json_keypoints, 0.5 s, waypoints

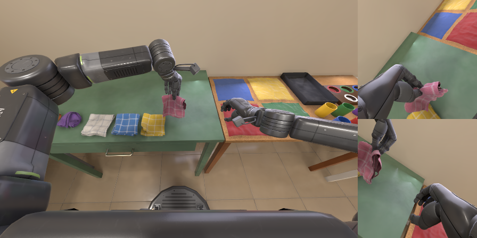R 433 -213 977, 29 20 -94, 94 13 32, 30, tips 15 25 124, 21 69 126, 4 70 125, -13 70 122, -28 72 109. L 505 15 1020, -18 5 -98, -94 28 19, 0, tips 13 -40 125, 23 -51 126, 5 -52 126, -13 -47 121, -28 -48 109. Base. Head 0 52. Camera 75 -2 1416, 60 0 -80, 0 -100 0
{"right": {"points": [398.5, -237.3, 1089.0, 409.8, -216.2, 968.8, 456.6, -209.7, 984.7], "thumb": [14.7, 24.6, 124.4], "index": [21.2, 69.3, 125.6], "middle": [3.9, 69.6, 125.1], "ring": [-12.7, 69.7, 121.7], "little": [-28.0, 72.0, 108.8]}, "left": {"points": [526.7, 9.2, 1137.8, 495.6, 18.2, 1021.8, 514.4, 12.5, 1018.1], "thumb": [13.2, -40.4, 124.9], "index": [23.3, -50.5, 125.8], "middle": [4.6, -52.4, 126.2], "ring": [-12.9, -47.1, 121.4], "little": [-28.0, -48.5, 109.4]}, "base": [0.0, 0.0, 0.000], "head": [-0.001, 0.907]}

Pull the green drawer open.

{"right": {"points": [340.3, -189.2, 1059.0, 368.3, -159.2, 943.5, 413.2, -158.1, 965.4], "thumb": [14.8, 24.8, 124.5], "index": [21.1, 68.8, 125.6], "middle": [3.9, 69.2, 125.1], "ring": [-12.6, 69.2, 121.7], "little": [-27.9, 71.6, 108.8]}, "left": {"points": [450.4, 163.4, 1156.3, 429.3, 185.6, 1039.8, 442.9, 171.3, 1036.3], "thumb": [18.5, -72.9, 109.4], "index": [18.9, -32.7, 118.0], "middle": [4.7, -42.6, 121.0], "ring": [-12.7, -47.4, 122.0], "little": [-27.9, -48.5, 109.4]}}
